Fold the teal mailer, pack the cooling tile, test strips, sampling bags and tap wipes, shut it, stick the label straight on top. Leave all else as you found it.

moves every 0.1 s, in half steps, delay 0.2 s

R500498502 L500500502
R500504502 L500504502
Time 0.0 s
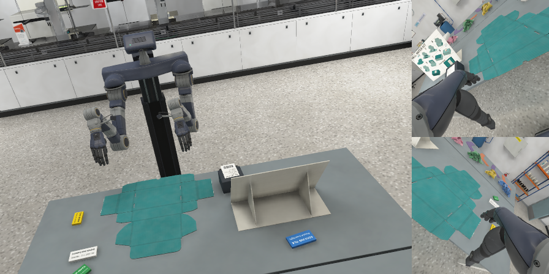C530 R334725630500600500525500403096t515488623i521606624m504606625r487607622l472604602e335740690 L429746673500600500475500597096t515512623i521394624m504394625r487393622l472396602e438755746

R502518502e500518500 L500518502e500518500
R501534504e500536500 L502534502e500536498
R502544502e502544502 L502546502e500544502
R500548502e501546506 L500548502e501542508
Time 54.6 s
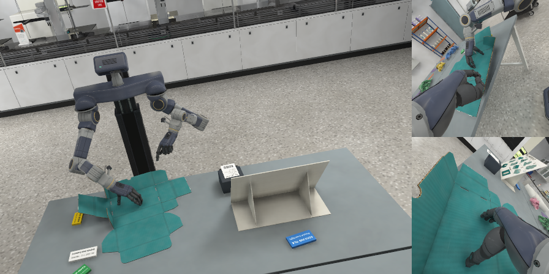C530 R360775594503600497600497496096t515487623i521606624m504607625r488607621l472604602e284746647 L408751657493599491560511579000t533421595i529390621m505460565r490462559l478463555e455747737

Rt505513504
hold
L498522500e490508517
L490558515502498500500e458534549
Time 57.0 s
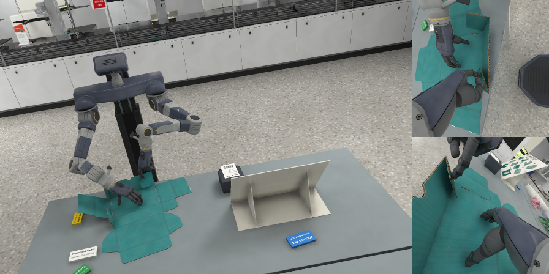C530 R360776594503600497600497497096t515487623i521606624m504607624r488607621l472604602e284746647 L385757637528588537552453571000t533422594i529388620m505460564r490462559l478462555e449719675

R498560502507502507500t505515504 L508504483i501500501
L530494449i501501501
L549486425500502502500
Rt505516504 L559482424495502505500i500502500
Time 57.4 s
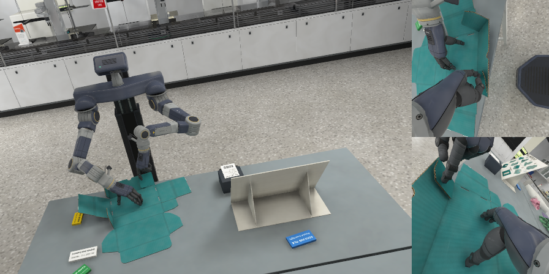C530 R360776594503600497600497497096t515486623i521606624m504607625r488607621l472604602e284745647 L384759636528589537553454571000t533422594i529387621m505460564r490462559l478462555e448719675

L568484438489504509500
Rm497500503 L576486451480508514500
L581492461476510519500
L580506467473508521500
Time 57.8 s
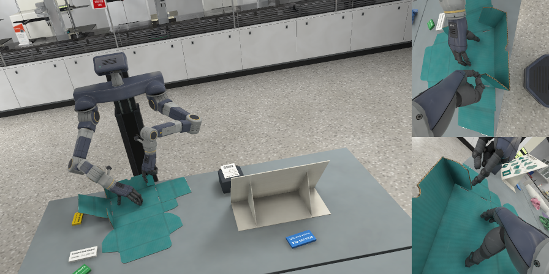C530 R360776594503600497600497497096t516487623i521606624m504607625r488607621l472604602e284745647 L398754622524592531557461572000t533422594i529390621m505460564r490462559l478462555e453718679

Rt504517504 L576520467473504523500
Rm496500503 L574526466475504523500
L572528466475506523500
L571530464475506523500
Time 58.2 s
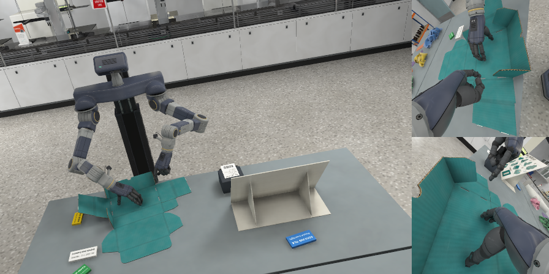C530 R360775594504600497600496497096t515487623i521606624m504607625r488607621l472604602e283745647 L414756615508599510565487575000t533422594i529390621m505460564r490462559l478462555e459728694

L569534462478504520500
L565542459482502514500
Rt504518504 L560552455489502511500
L554564448
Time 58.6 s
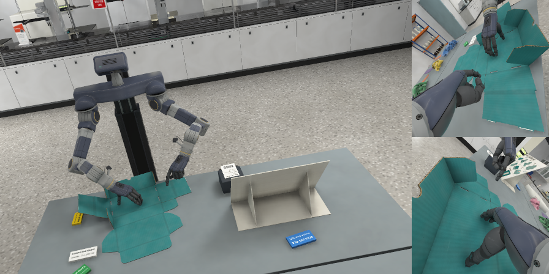C530 R360775594504600497600496497096t515487623i521606624m504607625r488607621l472604602e283745647 L429762607492599492568511573000t533422594i529390621m505460564r490462559l478462555e457737700

L544566453
L519556472
Rt504518505 L501542488e494508499
L495534493e498508504
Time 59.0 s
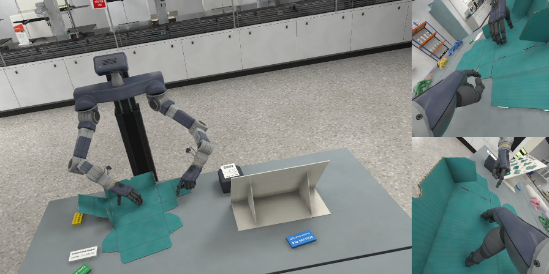C530 R360775594504600497600496497096t515487623i521606624m504607626r488607621l472604602e283745647 L439774598488599489568516572000t533422594i529390621m505460564r490462559l478462555e453738694

L495524493
L489514491500500500500
L483508488
L481506488i499501501
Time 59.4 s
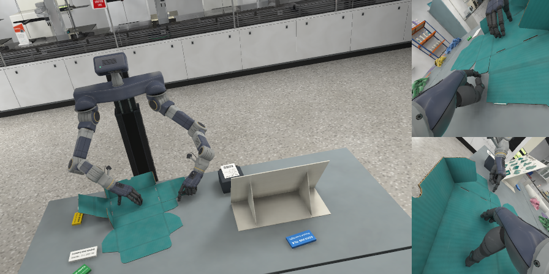C530 R360775594504600497600496497096t515488623i521606624m504607626r488607621l472604602e283745647 L438780597489599489568516572000t533422594i529390621m505460564r490462559l478462555e452739694

Rm497500501 L481508490i500499500
L485510490i501496499
Li503495498
Rm497500502 Li503494498
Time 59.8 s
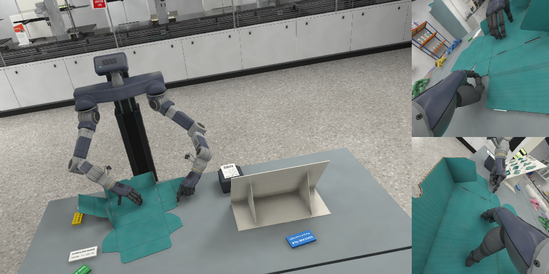C530 R360776594504600497600496497096t515487623i521606624m504606625r488607621l472604602e283745647 L435779596488599487567517572000t533422594i526397624m505460564r490462559l478462555e452740694

Li504493498
Rm497500503 L493512495500502500500i504490497
L492510499493502507500i505490497
L490508501486504514500i505488496
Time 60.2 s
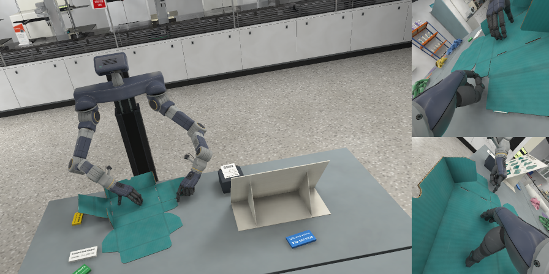C530 R360776594503600497600496497096t515487623i521606624m504606624r488607621l472604602e283745647 L435779596488598486567519572000t533422594i526397624m505460564r490462559l478462555e452740694

L488506499484504516500i506487495
Rt504519504 L485500494486504514500i507486494
R496560502 L483488492i508485494
L479478491i508484493
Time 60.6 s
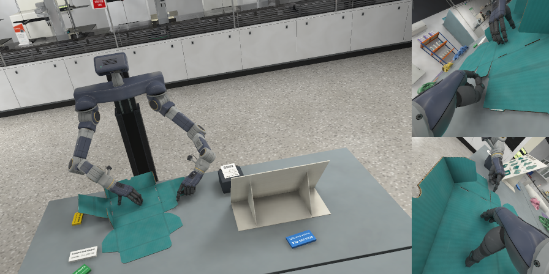C530 R361776594504600497600496497096t515487623i521606624m504606625r488607621l472604602e283746647 L435779597477594475564534569000t533422594i526397624m505460564r490462559l478462555e450746698

L471470489i508486494
Rm497501503 L460470483i509485494e505486489
Rt504520505 L443472475504504496500i509486494e504482480
L427480469511504491500i508486494
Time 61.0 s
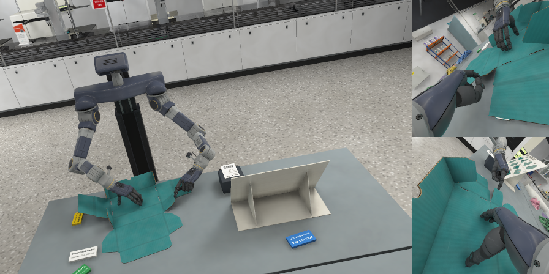C530 R360775594503600497600497497096t515487623i521606624m504606625r488607621l472604602e283745647 L432771596475593473563536568000t533422594i528392622m505460564r490462559l478462555e451744698

L420488462518502484500i505494496
L422492463523502478500i502501500
L429502468525502477500i501503502
Rt504517504m497498502 L441514473523500476500i499505502
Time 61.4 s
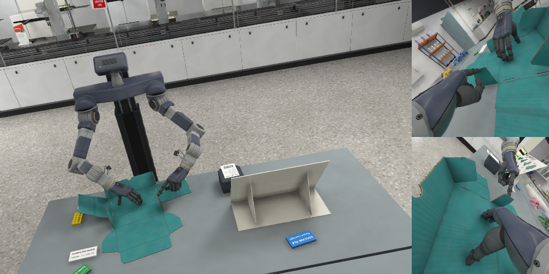C530 R360775594504600497600496496096t515489623i521606624m504608626r488607621l472604602e283745647 L415766590484597484567523570000t533422594i536377615m505460564r490462559l478462555e450738688

L450528476520500480500i499504502e476462447
Rt504516503 L462536479516500486500i498505502
Rm497498502 L478542485509500493500i496502501
Rt504516503m497498502 L489538491i495505502
